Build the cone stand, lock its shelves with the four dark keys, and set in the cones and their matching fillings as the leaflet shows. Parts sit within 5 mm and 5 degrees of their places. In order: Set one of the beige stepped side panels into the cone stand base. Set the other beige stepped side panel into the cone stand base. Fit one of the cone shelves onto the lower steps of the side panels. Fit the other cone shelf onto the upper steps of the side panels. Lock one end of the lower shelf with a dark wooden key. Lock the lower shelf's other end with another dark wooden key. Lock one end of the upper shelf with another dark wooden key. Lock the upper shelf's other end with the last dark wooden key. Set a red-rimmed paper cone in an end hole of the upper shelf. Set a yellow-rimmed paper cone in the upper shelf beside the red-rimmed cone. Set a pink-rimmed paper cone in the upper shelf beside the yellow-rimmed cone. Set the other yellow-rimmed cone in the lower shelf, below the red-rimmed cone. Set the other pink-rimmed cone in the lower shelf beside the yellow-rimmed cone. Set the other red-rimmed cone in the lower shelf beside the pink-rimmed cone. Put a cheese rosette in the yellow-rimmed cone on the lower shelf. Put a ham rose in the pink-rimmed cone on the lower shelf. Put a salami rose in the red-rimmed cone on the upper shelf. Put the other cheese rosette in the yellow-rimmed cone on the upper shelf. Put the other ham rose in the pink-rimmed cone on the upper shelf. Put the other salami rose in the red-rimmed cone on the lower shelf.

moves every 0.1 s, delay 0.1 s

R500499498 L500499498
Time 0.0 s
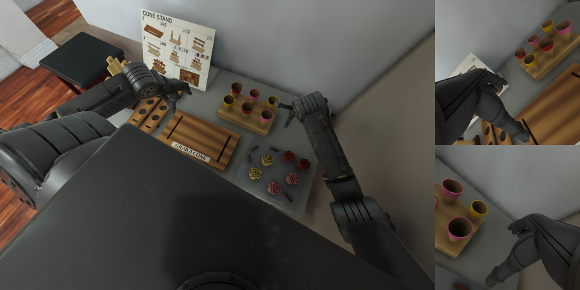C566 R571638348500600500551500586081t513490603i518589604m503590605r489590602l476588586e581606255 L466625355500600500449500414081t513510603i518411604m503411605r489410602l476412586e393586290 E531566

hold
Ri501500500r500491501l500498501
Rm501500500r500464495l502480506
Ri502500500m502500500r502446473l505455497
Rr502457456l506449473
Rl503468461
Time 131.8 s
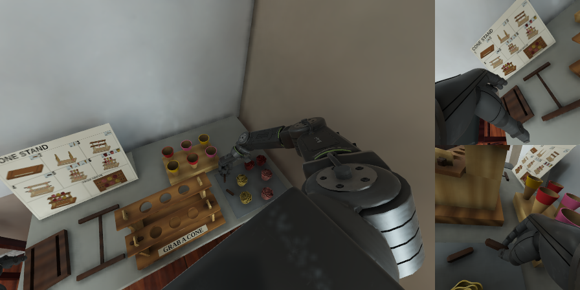C551 R508680353499591459400500503000t513530604i513550605m506537556r492535550l482534545e565589333 L382628254500600500557500418081t513510603i518411604m503411605r489410602l476412586e410589161 E466552

R500469499499500500500
R500452499497498499500
R499443498493496498500t501506499i501495499
R498437496490494497500t501507498i501494498m500500499r500501499l500501499
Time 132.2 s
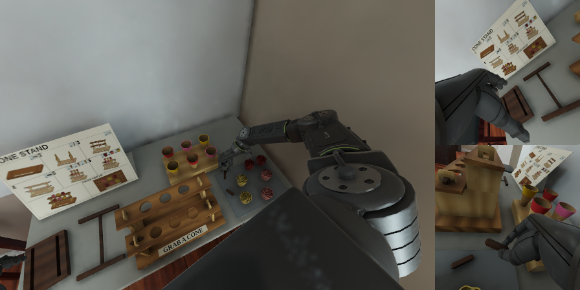C551 R508667353500590457400501501000t513531604i513550605m506537556r492535550l482534545e571580335 L382628254500600500557500418081t513510603i518411604m503411605r489410602l476412586e410589161 E466552

R496436493488494497500t501508498i501493498m500501498
R491440484488496496500t501509497i501491497r500501498l500501499
R486448474489498496500t501510496i501490496m500501498l500501499
R480464460491500496500t501511496i502490496
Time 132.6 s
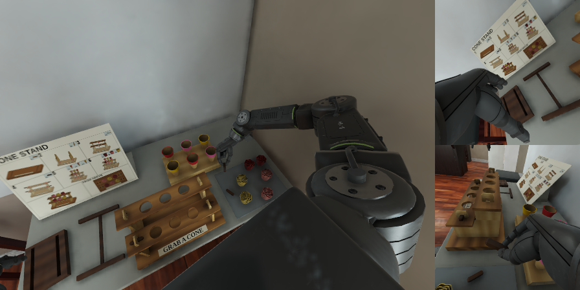C551 R505644346507583445400506496000t513531604i513549605m506538554r492536548l482535544e576571336 L382628254500600500557500418081t513510603i518411604m503411605r489410602l476412586e410589160 E466552

R475479450493503496500t501510496r500501499l500500499e504489501
R471489443495506496500
R470493441496509495500
R470494440498512496500
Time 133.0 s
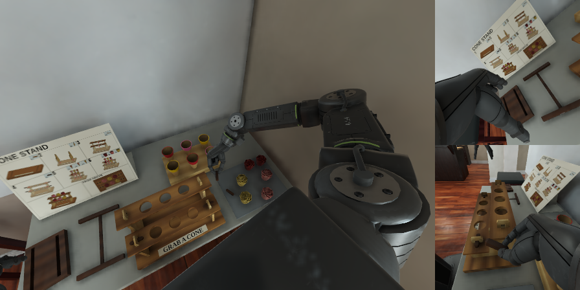C551 R495640328508579440401512502000t513531604i514549605m506538553r492537547l481535543e577568336 L382628254500600500557500418081t513510603i518411604m503411605r489410602l476412586e410589161 E466552

R471494440500514496500
R472494442502517497500
R474493445503518497500
R480491459503519498500
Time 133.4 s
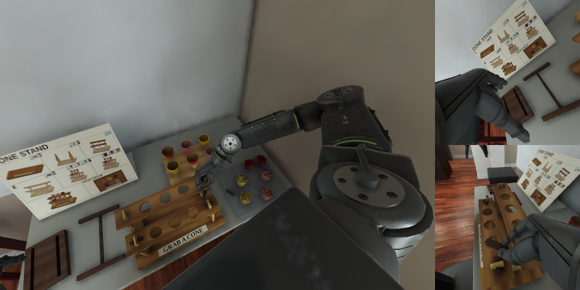C551 R486639308501581441404516522000t513531604i514549605m506538553r492537547l481535543e575567338 L382628254500600500557500418081t513510603i518411604m503411605r489410602l476412586e410589161 E466552

R488488478504520499500
R499488503505522500500
R509490524506523500500
R516492535506522500500t501507498i500494498m500500499 L502499499
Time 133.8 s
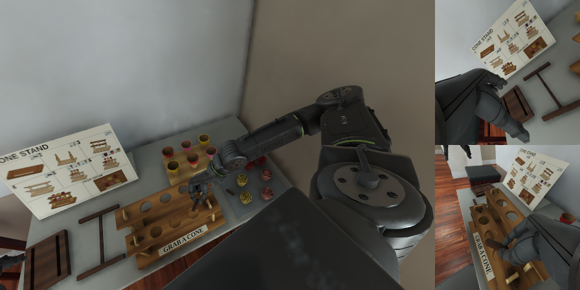C551 R484635308489584447411515543000t513531604i514549605m506538553r492537547l481535543e579567336 L382628254500600500557500418081t513510603i518411604m503411605r489410602l476412586e410589161 E466552

R518493538507522500500t501505499i500495499m500499500
R517493536507521500500t501504499i500496499m500499501r500499501l501500501
R516494534507521499500t501506498i501494498
R515497531507521500500t501507498i501493498
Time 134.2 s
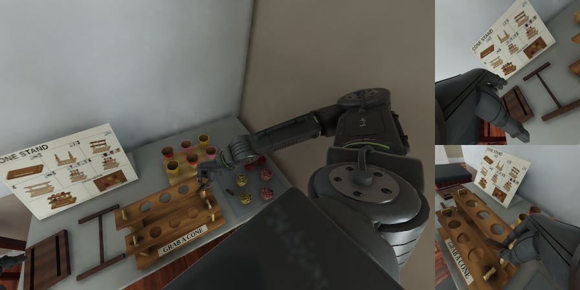C551 R490633323475588459427511567000t513531604i513549605m506537554r492536548l482535544e587565330 L382628254500600500557500418081t513510603i518411604m503411605r489410602l476412586e410589161 E466552

R514500529507521500500t501508497i501492497
R512509524508521500500t501509497i501491497m500501499r499500499l500500499
R509517518508521501500t501511496i502490496
R506525511507518501500r500501499e494515501
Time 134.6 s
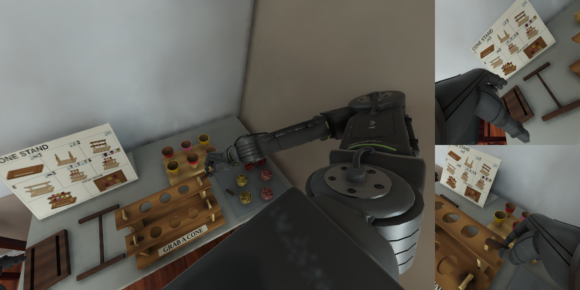C551 R493636331468591473443505582000t513531604i513549605m506538553r491536548l482535543e590565328 L382628254500600500557500418081t513510603i518411604m503411605r489410602l476412586e410589161 E466552

R503529505505514501500e491517503
R502523502503508501500
R501513500t501506498i501494498
Rt500503499i500496499
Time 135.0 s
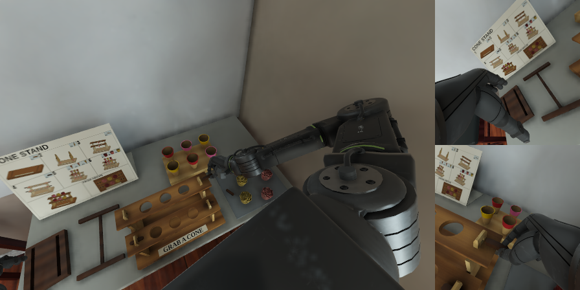C551 R494644333464591481454500589000t513531604i514549605m506538553r492536547l482535543e588570328 L382628254500600500557500418081t513510603i518411604m503411605r489410602l476412586e410589161 E466552

Rm500499502r500499501l500500501
Ri500496499r500499502l500499502
Rm500499502
R499501498501501499500
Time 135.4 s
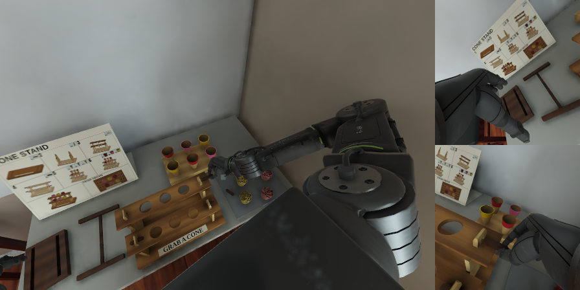C551 R494644333464591481454500589000t513531604i513550605m506537555r492535549l482534545e587570328 L382628254500600500557500418081t513510603i518411604m503411605r489410602l476412586e410589161 E466552

R498502497502503499500
R498502497
hold
R495500496
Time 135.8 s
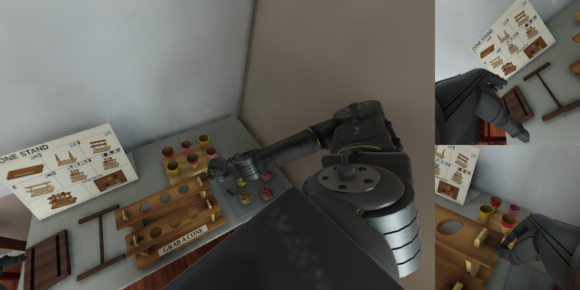C551 R493645332464592483457499590000t513531604i513550605m506537555r492535549l482534545e586572329 L382628254500600500557500418081t513510603i518411604m503411605r489410602l476412586e410589161 E466552

R489500493
R488500493
hold
hold
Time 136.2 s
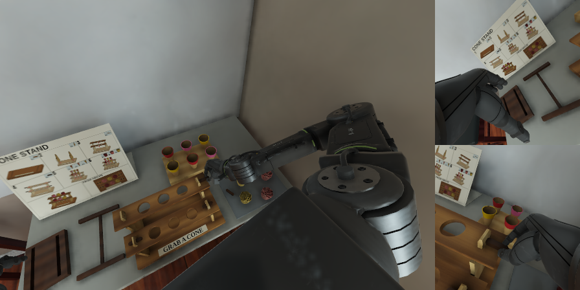C551 R490645331464592483457499590000t513531604i513550605m506537555r492535549l482534545e584574330 L382628254500600500557500418081t513510603i518411604m503411605r489410602l476412586e410589161 E466552

Rt501505499i501495499m500500501r500500501
Rt501504499
hold
R497500497500502500500
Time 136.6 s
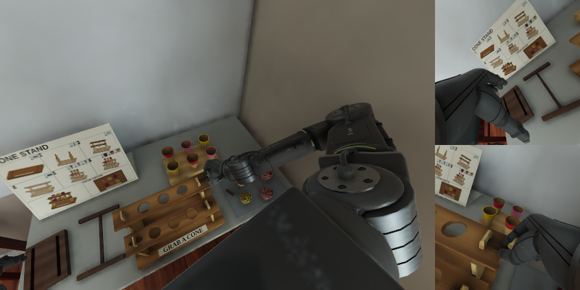C551 R489645331464592483456499590000t513531604i514550605m506537556r492535550l482534545e583574330 L382628254500600500557500418081t513510603i518411604m503411605r489410602l476412586e410589161 E466552

R492500494501503500500
R487500491501503500500t501506499i501494498r500500499
R485500491t501507498i501492497m500501499
R492500494t501508498i501491497m500501498r500500498l500501499
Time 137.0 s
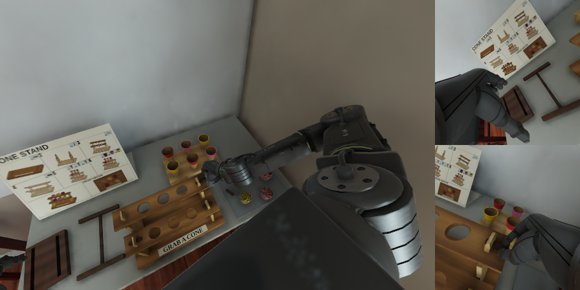C551 R486645329464592485459498591000t513531604i514549605m506537556r492535549l482534545e580578331 L382628254500600500557500418081t513510603i518411604m503411605r489410602l476412586e410589161 E466552

R500500499i501492497
R505500501t500503499i500497499m500499500r500500499
Rt500499500i500501500m500500501r500500501l500499501
Ri500501500m500500501
